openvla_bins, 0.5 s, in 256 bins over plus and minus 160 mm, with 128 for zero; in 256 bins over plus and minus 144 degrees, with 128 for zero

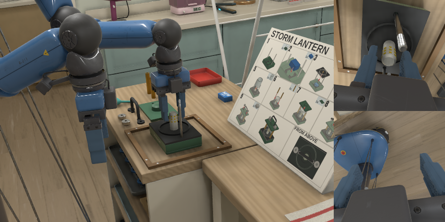R -135 67 817, 9 91 40, 10 39 -92, 94. L 17 8 1115, 7 91 41, -93 21 -29, 38. Base. Camera 539, -8 -91 -40

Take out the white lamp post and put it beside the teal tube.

128 128 128 128 128 128 255 129 134 130 128 128 128 27 128 128 128
